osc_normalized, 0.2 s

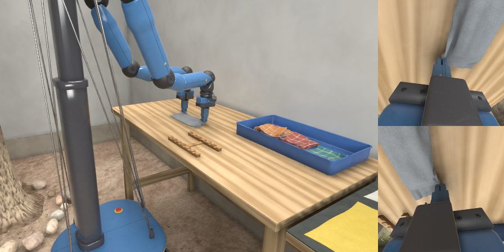R 517 -87 28, -6 0 -100, 100 -1 -6, 2. L 524 126 26, -5 1 -100, -100 1 5, 2. Base. Camera -340 -1231 478, 52 79 -32, 84 -55 1

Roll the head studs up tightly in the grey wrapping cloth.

[0.023, 0.003, 0.020, 0.007, -0.020, 0.000, 1.00, 0.020, 0.001, 0.025, 0.005, -0.021, 0.000, 0.89, 0.000, 0.000, 0.000]
